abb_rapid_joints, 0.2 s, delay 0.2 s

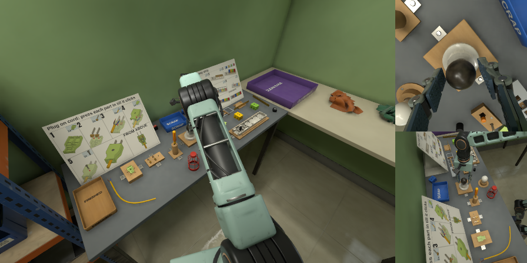R joints -7 65 -16 50 16 67 82, 700 0 889, 0 0 -100, 100 2 0, 57. Torso joints 378. Camera 1 116 1519, 71 -16 -68, -22 -97 0
MoveAbsJ [-6.7,64.6,-16.0,50.4,15.7,66.8,82.0], vmax, fine, tool0;
g_MoveTo 56.7;
Set_torso [377.9];

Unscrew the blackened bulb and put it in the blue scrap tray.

MoveAbsJ [-7.1,64.8,-17.0,50.3,16.5,67.0,87.4], vmax, fine, tool0;
g_MoveTo 16.7;
